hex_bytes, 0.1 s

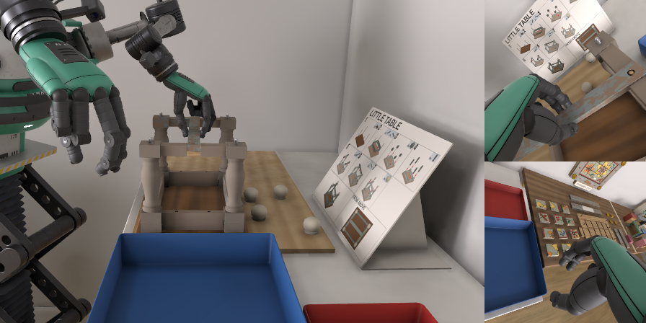R -171 153 531, 1 100 1, 83 -1 -56, 42, tips 16 19 124, 24 75 126, 7 75 126, -10 40 66, -21 39 60. L -103 232 1058, 3 100 5, -100 3 -7, 21, tips 15 -31 125, 22 -67 127, 3 -66 127, -10 -40 66, -22 -39 60. Base. Camera 459, 1 27 96, 100 -4 0

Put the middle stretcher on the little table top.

8008008008008008008F88008008008008008008008008008008008008008008008008008008008008008E180080080080080D80080080D7F3800800800800800800800800800
